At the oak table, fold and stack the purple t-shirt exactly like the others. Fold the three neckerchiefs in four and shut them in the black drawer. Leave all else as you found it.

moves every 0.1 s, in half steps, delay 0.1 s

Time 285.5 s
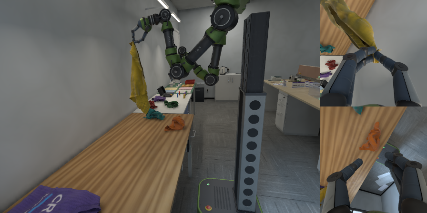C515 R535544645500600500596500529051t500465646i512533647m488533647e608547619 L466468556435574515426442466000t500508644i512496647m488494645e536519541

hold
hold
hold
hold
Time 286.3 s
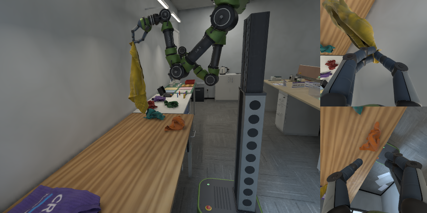C515 R535544645500600500596500529051t500465646i512533647m488533647e608547619 L466468556435574515426442466000t500508644i512496647m488494645e536519541

hold
hold
hold
hold
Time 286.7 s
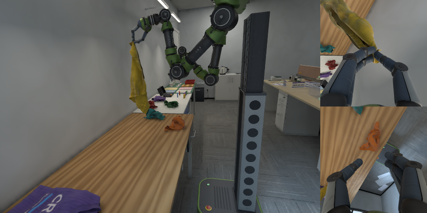C515 R535544645500600500596500529051t500465646i512533647m488533647e608547619 L466468556435574515426442466000t500508644i512496647m488494645e536519541

hold
hold
hold
hold
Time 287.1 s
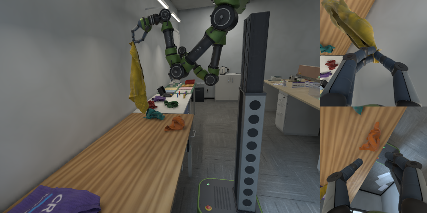C515 R535544645500600500596500529051t500465646i512533647m488533647e608547619 L466468556435574515426442466000t500508644i512496647m488494645e536519541

hold
hold
hold
hold
hold
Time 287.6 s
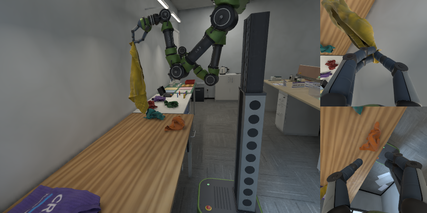C515 R535544645500600500596500529051t500465646i512533647m488533647e608547619 L466468556435574515426442466000t500508644i512496647m488494645e536519541

hold
hold
hold
R503508495503486502500t500499500i500502500m500502500
R504518493507472504500t500496500i500505500m500504500
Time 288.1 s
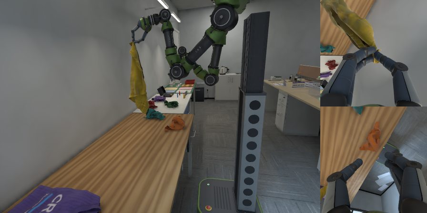C515 R535544645500600500596500529051t500465646i512533647m488533647e608547619 L466468556435574515426442466000t500508644i512496647m488494645e536519541

R504528490508460505500i500504500m500504500
R500530488507458507500
R496530488507458507500
R494530487506458509500
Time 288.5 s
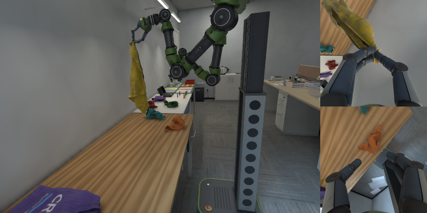C515 R535549644496600504587501550058t500462646i512537647m488537647e612547617 L466468556435574515426442466000t500508644i512496647m488494645e536519541

R493530484506458509500
R492530483507458511500
R491528480506460513500
R492526479505460515500
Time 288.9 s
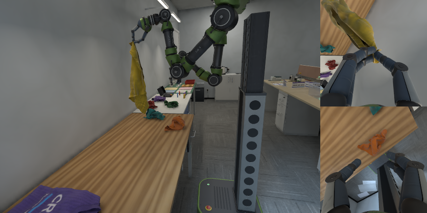C515 R533554641489599507572503570058t500462646i512537647m488537647e615547615 L466468556435574515426442466000t500508644i512496647m488494645e536519541

R491526476502462515500
R491526476502462515500
R491524473502462515500
R489522472503462518500
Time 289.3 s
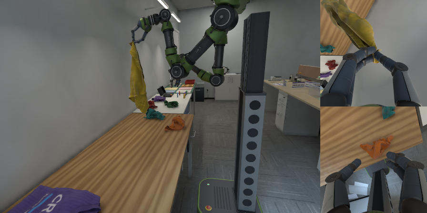C515 R531559638479598505554507584058t500462646i512537647m488537647e618547613 L466468556435574515426442466000t500508644i512496647m488494645e536519541

R490522470502464520500
R491522469501466522500
R492520467501466522500
R492518467499466521500
